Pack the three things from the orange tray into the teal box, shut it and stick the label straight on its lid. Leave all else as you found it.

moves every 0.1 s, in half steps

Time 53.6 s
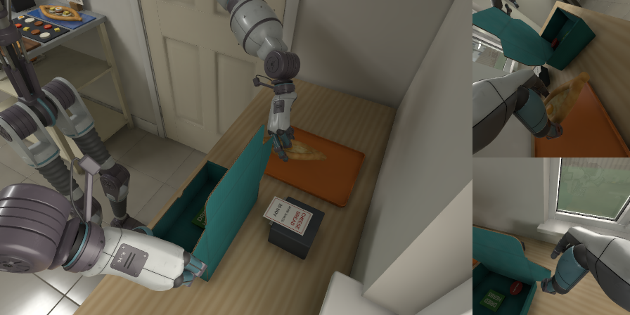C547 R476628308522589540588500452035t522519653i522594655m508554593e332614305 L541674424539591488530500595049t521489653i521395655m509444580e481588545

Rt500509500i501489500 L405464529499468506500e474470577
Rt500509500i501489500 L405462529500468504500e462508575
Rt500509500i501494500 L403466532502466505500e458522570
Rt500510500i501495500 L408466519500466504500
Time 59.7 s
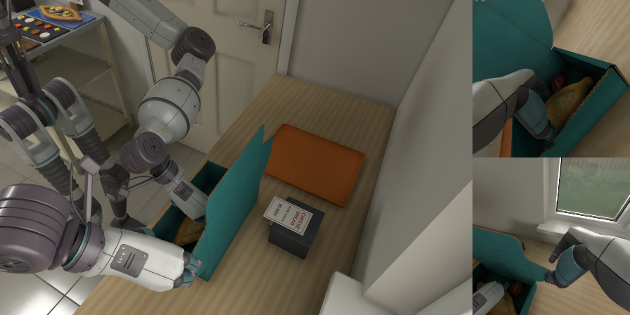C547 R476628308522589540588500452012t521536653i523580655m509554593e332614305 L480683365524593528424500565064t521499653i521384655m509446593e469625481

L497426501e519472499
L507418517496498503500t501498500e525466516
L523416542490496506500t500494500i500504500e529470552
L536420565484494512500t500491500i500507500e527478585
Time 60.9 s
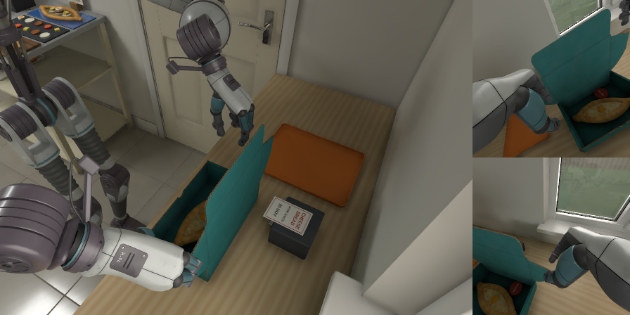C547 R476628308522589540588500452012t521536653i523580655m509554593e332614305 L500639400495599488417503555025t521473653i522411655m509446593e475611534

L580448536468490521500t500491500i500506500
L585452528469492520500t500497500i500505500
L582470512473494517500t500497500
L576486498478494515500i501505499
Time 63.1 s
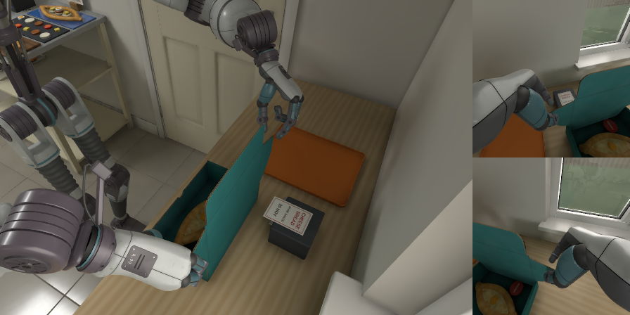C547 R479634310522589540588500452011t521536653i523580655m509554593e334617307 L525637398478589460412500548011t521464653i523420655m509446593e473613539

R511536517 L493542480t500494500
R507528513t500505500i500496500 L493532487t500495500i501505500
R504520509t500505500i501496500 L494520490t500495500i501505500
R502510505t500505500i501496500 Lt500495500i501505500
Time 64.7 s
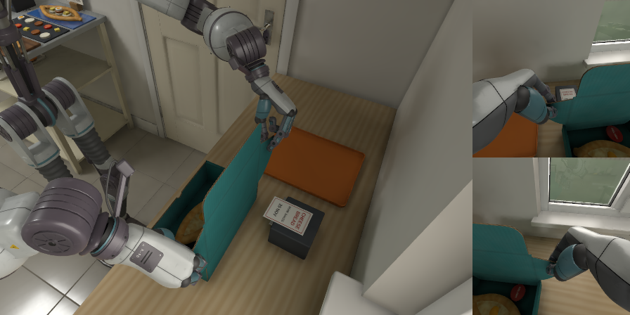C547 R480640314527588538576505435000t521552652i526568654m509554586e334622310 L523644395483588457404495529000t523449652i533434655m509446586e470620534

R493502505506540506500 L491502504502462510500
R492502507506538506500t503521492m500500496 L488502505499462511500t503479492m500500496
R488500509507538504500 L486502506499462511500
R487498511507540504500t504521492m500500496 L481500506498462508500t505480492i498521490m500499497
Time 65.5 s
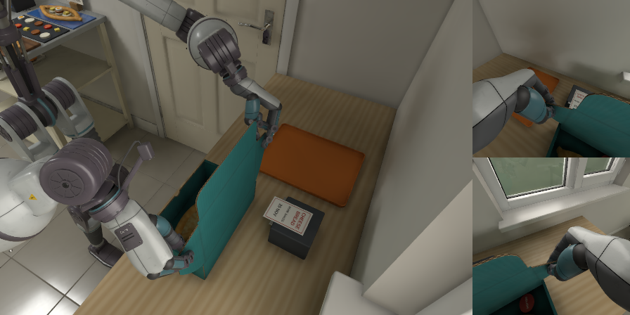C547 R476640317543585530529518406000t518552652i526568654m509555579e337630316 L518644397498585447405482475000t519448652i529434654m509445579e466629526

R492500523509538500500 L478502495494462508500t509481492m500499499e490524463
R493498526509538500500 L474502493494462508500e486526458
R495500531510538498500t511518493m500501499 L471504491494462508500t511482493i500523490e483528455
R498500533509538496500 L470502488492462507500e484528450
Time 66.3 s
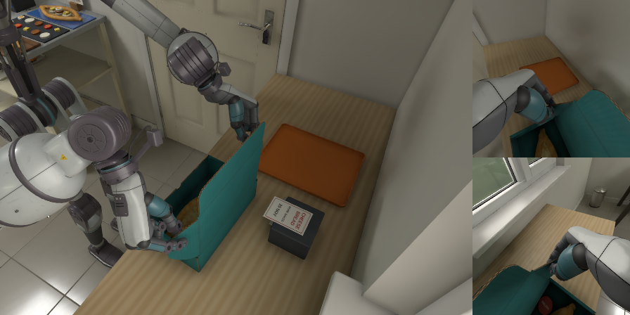C547 R473641325560579512477531408000t515557650i526569655m509556578e348641328 L509644395522579443435469431000t522448652i530431655m509444578e459640509

R511500535507538495500 L479506475492462502500i499525489e479520437
R511498535506538494500 L477504472492464502500e490508442
R512500533502534492500t516515494 L476502469491468500500e538458471
R508504532499530493500 L474506472492472498500e581408501
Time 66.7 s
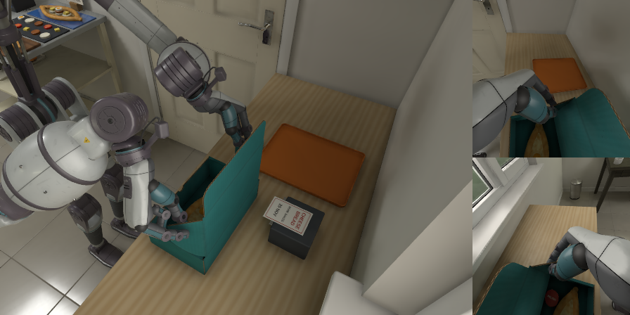C547 R474641330565576497455536419000t517555651i526569655m509556578e356647337 L506644391537576446456464418000t524449653i530430655m509444578e459640499

R498510533498522490500 L474512489492480494500e559432516
R485518533495510484500 L465522502490490490500e499502520
R465536531492498477500 L452538513486502483500e451562537
R454542530489490474500t513521492 L448546520485510478500e429582557
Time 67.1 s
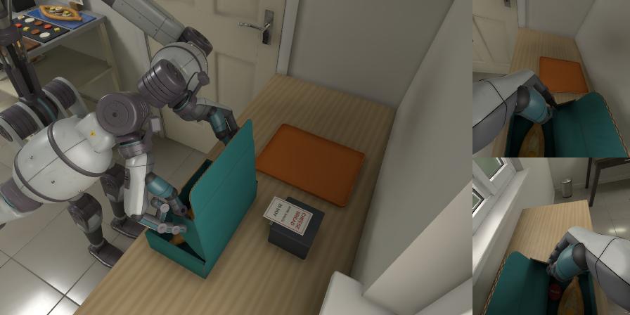C547 R471644335572568487450538422000t520551652i526569654m509556578e351652342 L500647392550568446461462416000t524449653i530431655m509444578e463636503

R454552527487486473500 L452556522485516476500e417584571
R462560525486484475500 L458562518486518475500e410580574
R470566522485484474500e379526523 L465568515487516473500t509479491e405572572
R473572520485484474500e382530541 L470572513488516471500e401566570
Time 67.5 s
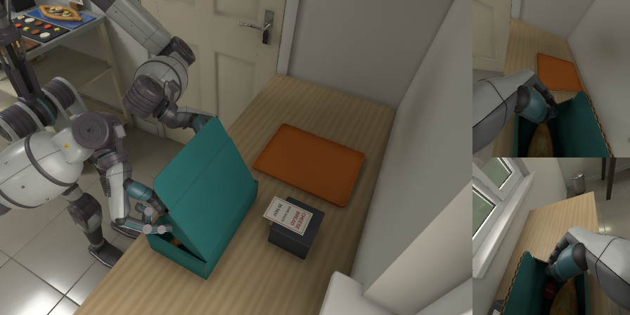C547 R462653340584552487464537414000t523550653i527569654m509556578e327657343 L492657397556552436447463424000t525450653i530432655m509444578e445652517

R477566517484486475500e391528551 L475568509490514472500e407554564
R481564515485486478500t507519493i501482493e405524554 L477566508492514473500t507481493i499523490e417540558
R489554512487488482500t503508497i500492497e429520553 L484554505493512478500t502492498i499509497e435528545
R494542508491492488500t499500500i501500500e450516542 L487542502497510485500t499500500i500499500e452520531
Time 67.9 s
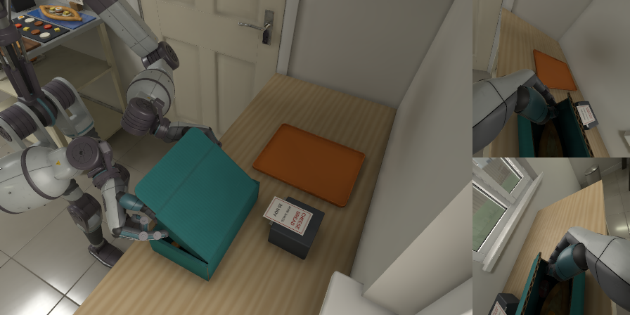C547 R458664342592537488475531408000t525549653i525569654m509556578e308662354 L488668399560537429436469430000t526451653i530431655m509444578e429661528

R500524504495494493500t499500500i501500500e473508524 L495524497t499500500e473510517
Rt499500500i501501500 L497514496499504497500
Rt500500499 Lt500501499i500500499
Rt500498499i500501499 L499504497t500502499i500499499
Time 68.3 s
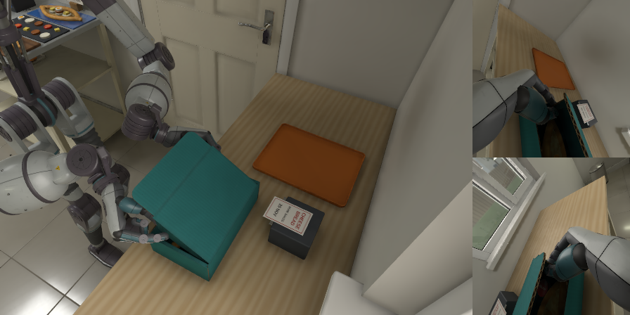C547 R458666342593534489478529407000t524548653i526572655m509556578e305663357 L487670399560533427433471431000t525452653i530428656m509444578e425663530

Rt499492500i499506500m500499503 Lt499508499i499495499m500501503
R496500503t499495500i499503499 L496498503t498511500i497491499m500502508
R487492502t499493500i499507500m500499506e487506516 L491492509t497510501i494489500m500502509e485506508
R475484505t499492500i498508500m500500507e476510532 L482484517i495495500m500501509e461514513
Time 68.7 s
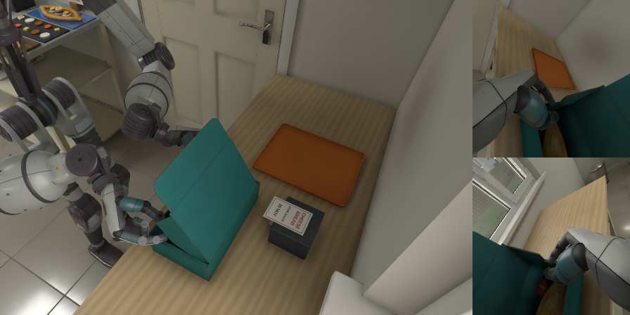C547 R457666342593534489479529407003t523542653i525576654m509555582e304664358 L486670400559534427433471432009t523462653i527420654m509446585e424663530

R460476508t499489500i498510501m500500508e463506528 L471476528500502500500m500500506e434526517
R454470498502496501500t499488500i498511500m500500507 L465468531504504497500t499501500i499502500m500499504e425526517
R458472484507490504500t499489500i498511500m500500503 L463466526509506496500m500499503e434522512
R473474465511482506500t499489500i498511500m500500503 L468460510515508492500i499501500e466510504
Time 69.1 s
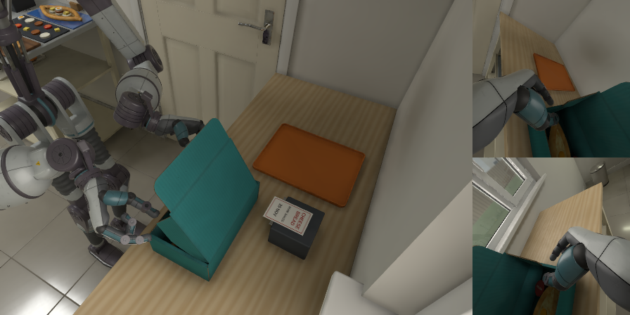C547 R449660343593535493481531407023t522529653i523590654m509554590e295661357 L480663406558535426431474433012t522464653i524419655m509446592e411668534

R488484450514476508500t500489500i499511500m500500502 L473464495524512490500
R498488440518470509500t500488500i499511500m500500502 L480462487527516487500
R503488436519468510500t500488500i500511500e472396378 L482462483530518487500
R502486433519466510500t500488500i500511500m500500501e476380376 L479464484530520487500
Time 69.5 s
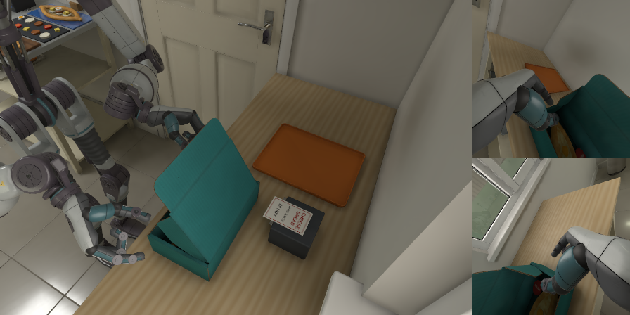C547 R448657333590540515497540409044t521515653i521604655m509554592e289646337 L474656404553544428422492437011t522464653i523419655m509445593e414666533

R500486432519466510500t500488500i500511500e482372381 L475460482530520487500
R503488436519466510500t500489500i500511500e491372393 L477462483530520487500
R512490440519466510500t500489500i500511500 L478462481530520487500
R525492450519466510500t500492500 L481460481530518487500
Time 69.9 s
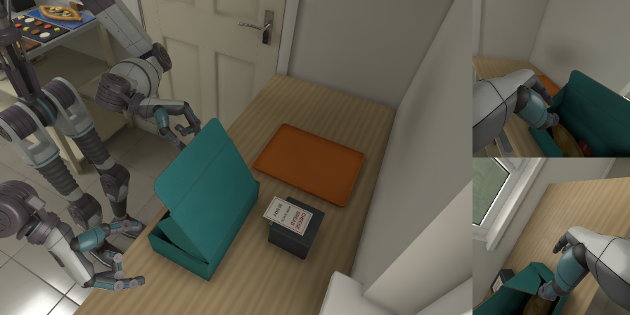C547 R449654322581542541516552416065t521501653i521618655m509554593e287621316 L469648401549554432415513449012t522464653i523419655m509445593e423663531

R535500460520466513500t500495500i500503500 L478462481529518488500e545480479
R547504468519466510500i500499500 L478462481529520488500
R554502472519466510500 L478460481530520487500
R557508478519466510500 L479462480532520487500
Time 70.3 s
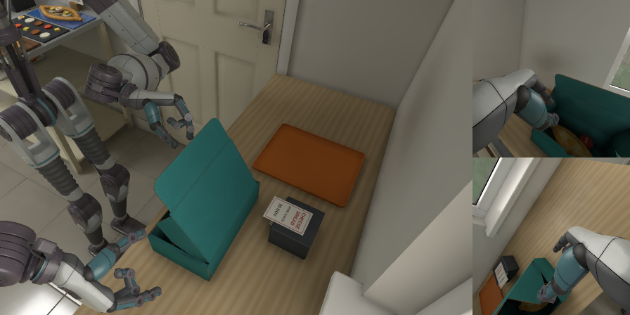C547 R457655316565540564529565430071t521496653i521620655m509554593e299613307 L465641397546564438411530466012t522464653i523419655m509445593e432660526

R559502479518464509500 L479460475532520487500e548478465
R558504481518464509500 L480460465529520488500e551476452
R558504481519466510500 L484460450529520488500e549476433
R559506484519468510500 L485460435529520488500e549474417
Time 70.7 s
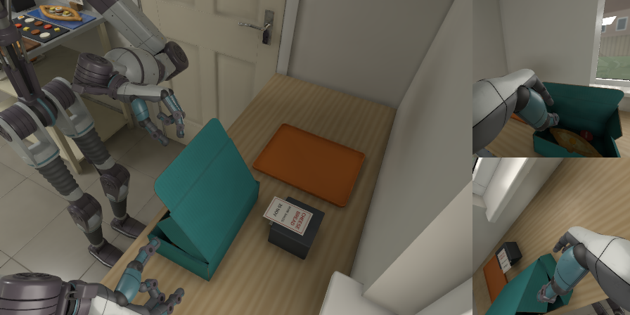C547 R467656312545534583539576448071t521496653i521620655m509554593e320619307 L460633390544572447411544486012t522464653i523419655m509445593e441655516

R559508488518468509500 L488458425530520487500e547468407
R554510502516468509500 L487458418530520487500e543464403
R547512518516470509500 L488458416531520489500e541458402
R537514529512474507500 L487458418531520489500e539454403
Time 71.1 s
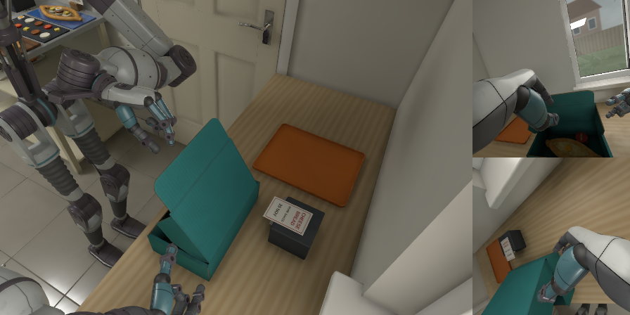C547 R477658313523524594544584468071t521496653i521620655m509554593e345621311 L458625374545579458416553509012t522464653i523419655m509445593e451648496

R525512529509482505500 L486458420529520488500e537450406
R513510518504490505500 L489464424527520487500e531452417
R505502507 L492472430527518487500e528452431
L499486447523514492500
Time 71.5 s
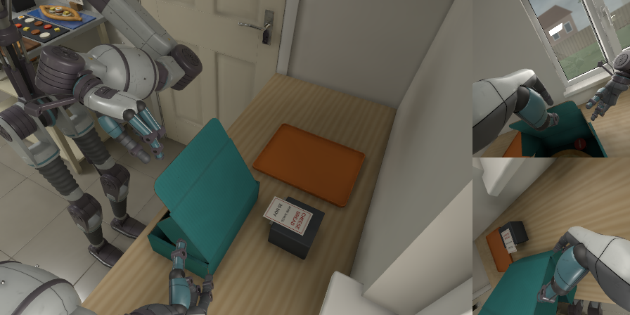C547 R481660317513520597544587476071t521496653i521620655m509554593e355621314 L456618359548582469424557531012t522464653i523419655m509445593e457638478

R499500502498500499500 L502496467514510494500
L503504486508508498500
hold
L502500501
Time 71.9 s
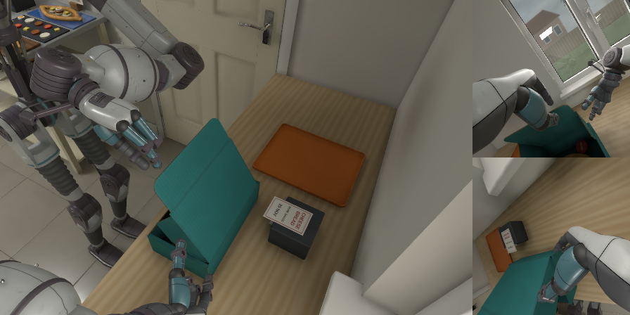C547 R481660317513521597544586476071t521496653i521620655m509554593e355621314 L456618355549583473427556540012t522464653i523419655m509445593e459635474

hold
R498502499 L500502500500500500500
L500500500
hold
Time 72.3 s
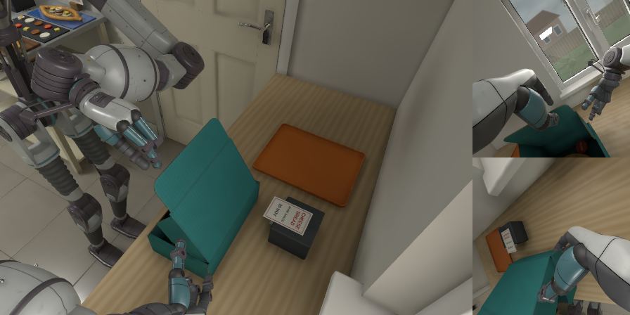C547 R480660317513521597544586476071t521496653i521620655m509554593e355621314 L456618355549583473427556540012t522464653i523419655m509445593e459635474

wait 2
R504502509501500503500 L505504498
R512502520503500504500 L514510494501500503500
R523504533503500506500 L524518493503500504500
R528504537503502506500 L530522491503500504500
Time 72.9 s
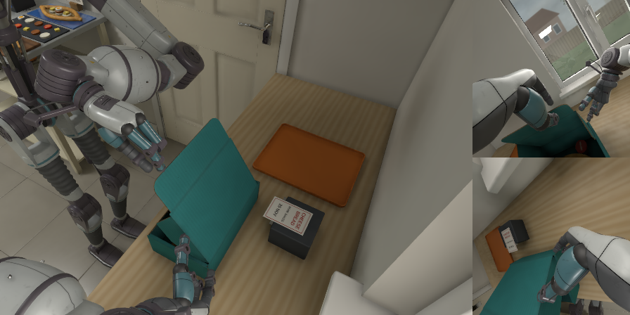C547 R483660321513519597542588477071t521496653i521620655m509554593e357622315 L459620354548584474427555541012t522464653i523419655m509445593e459635475

R521506536503502506500 L530526491501500503500e504500509
R511508531 L523526492t500498500i500501500e504500509
R503508524 L513520493t500495500i501504500
R500504516 L505512496500500500500
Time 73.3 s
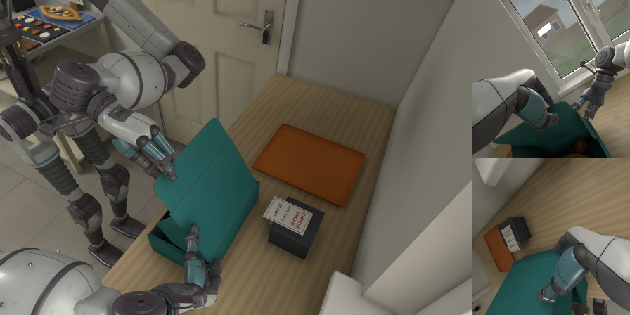C547 R486662327513518597539589478071t521496653i521620655m509554593e359624317 L464625352547585474426553541009t522462653i523421655m509445593e460635477

R498502508 L501506498i500504500
L501504498t500497499i500503499m500500499
Lt501488497i502511497m500500497
Lt499498500i500501500m499500500
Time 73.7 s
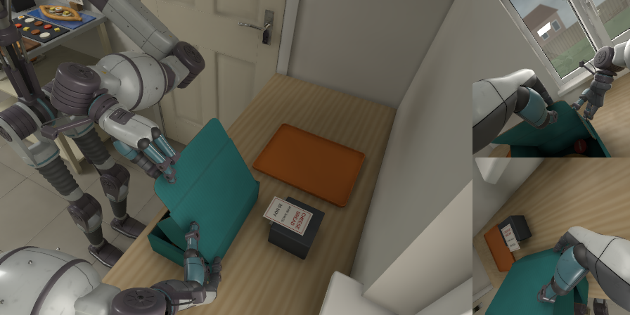C547 R486662328513518597539589478071t521496653i522620655m509554593e358624317 L464626352547585474426553541000t522456652i524427654m509445592e459636477

Lt499499501i500500501m500500501
Lt499501502i499493502m500500502
Lt500498501
Lt500495500
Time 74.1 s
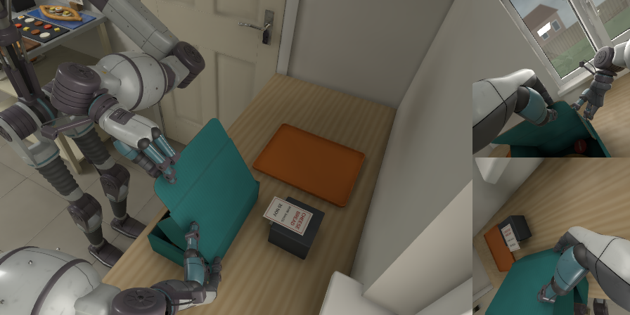C547 R486662328513518597540589478071t521496653i522620655m509554593e358624317 L464626352547585474426553541000t521454654i524424655m509445593e459636477

Lt500494500
Ri499499500 Lt500495498i500506498m500500499
Lt501487495i502516495m500500496
Lt502477490i504526491
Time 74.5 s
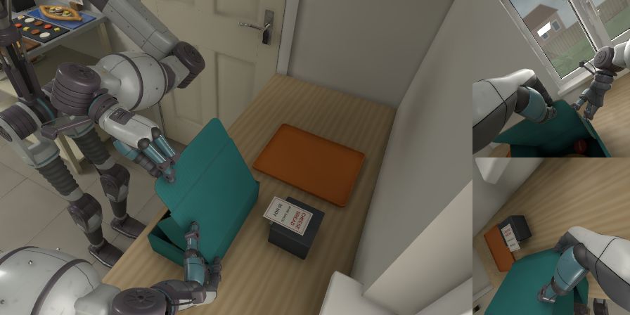C547 R486662328513518597540589478071t521496653i521620655m509554593e358624317 L464626352547585474426553541000t522448652i524428654m509445592e459636477

Lt503473488i505527489m500500496
Lm500500496
Lm500500496
Lm500500496
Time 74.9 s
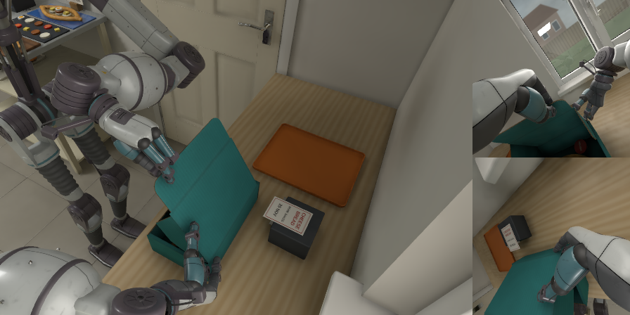C547 R486662328513518597539589478071t521496653i521620655m509554593e358624317 L464626352547585474426553541000t522447652i525430654m509445586e459636477

Lm500500496
Lm500500496
hold
L497502501497500496500m500500496
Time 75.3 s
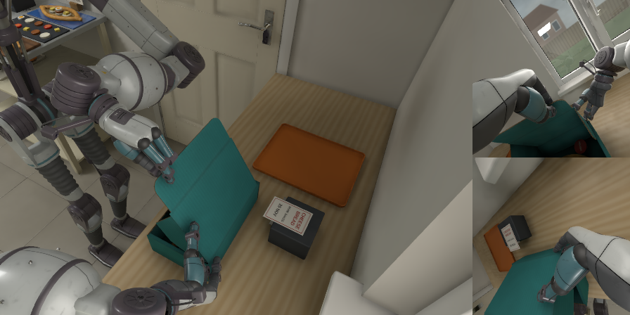C547 R486662328513518597539589478071t521496653i521620655m509554593e358624317 L464626352547585474426553540000t522447652i525430654m509445582e459636477

L496504503494500490500
L493510505490500481500
L490514506487500473500
Ri501500500 L487516507484500466500e499508531
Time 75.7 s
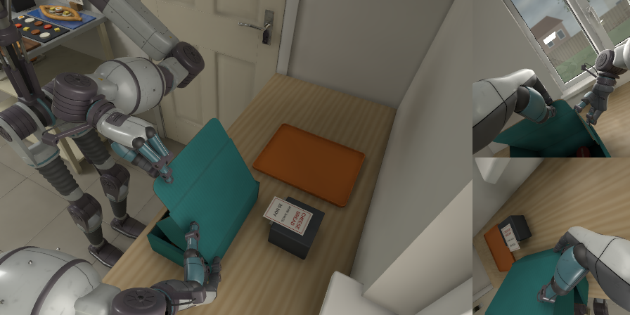C547 R486662328513518597539589478071t521496653i521620655m509554593e358624317 L463626352556576469433564536000t522446652i524430654m509445579e458638481

L490518506480500465500e499508531
L490520506481502463500e498510529
L490524506483500464500e496512525
L490526506480500465500e494510520
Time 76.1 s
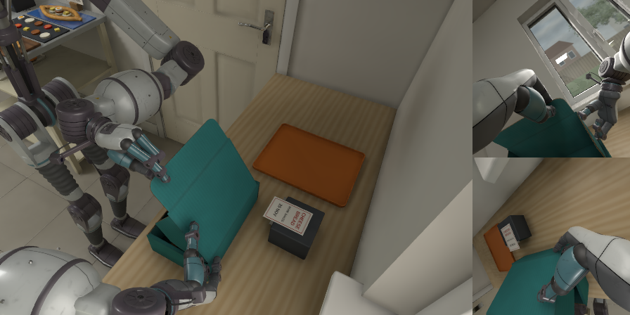C547 R485662329513518597539589478071t521496653i522620655m509554593e358624317 L461629354573555460451583527000t522445651i524429654m509445579e458640486

Ri499500500 L493528505480500465500t504476489i505527488m500499500e493510517
L493534505483500464500e493510512
L494538503483500464500e493510505
L496542503483500464500i505529487e491510500
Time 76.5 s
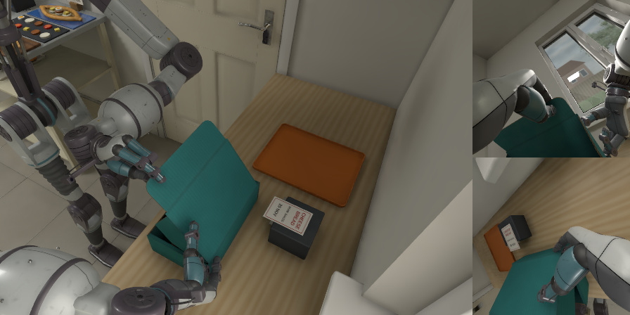C547 R486662328513518597540589478072t521496653i522621654m509554593e358624317 L458632355584530454474596514000t522444651i525427655m509444579e456642488

L497548501482500465500e488512496
L502552501485500469500t504479490e487510491
L505552498488500475500t504478489e488508489
Ri497497500 L509548496493500483500e491508488
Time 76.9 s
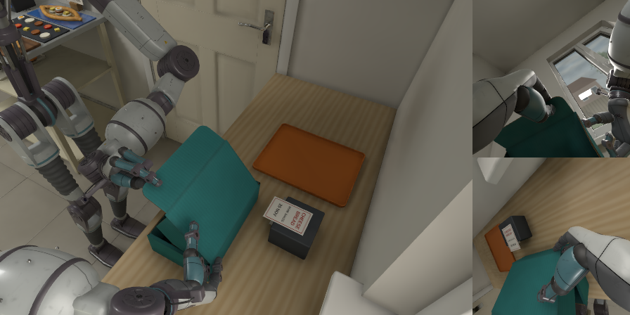C547 R486662328514519597540589477073t521496653i523623654m509554593e358624317 L456639356587505451495600502000t521441650i524426655m509444579e454644487

Ri497496501 L512544495497498489500e490510490
Ri496495501 L512538495e492508494
L512530495
Ri497496500 L512522495502500501500
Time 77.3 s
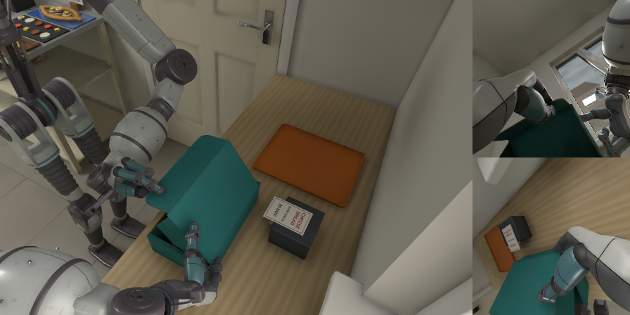C547 R486662328514519597540589477072t521496653i522621655m509554593e358624317 L456646356588499452501600499000t521444651i524426655m509444579e452646485

Ri497496500 L511516497t504477489i506529488
hold
hold
hold
Ri496495500 L508506498t502487495i503515495
